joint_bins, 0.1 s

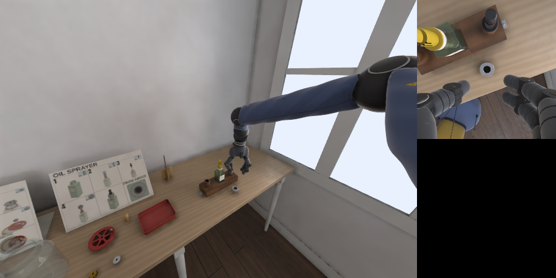R joints 114 6 -123 85 -62 26 -127, 837 73 174, 1 0 -100, 44 -90 0, 53, tips 0 -38 177, 15 37 178, -15 37 178. Torso joints 719. Base. Camera 145 26 716, 85 28 -44, 31 -95 0

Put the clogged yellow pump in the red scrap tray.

131 126 132 123 121 133 140 81 128 132 128 128 125 128 128 124 128 128 128 128 128
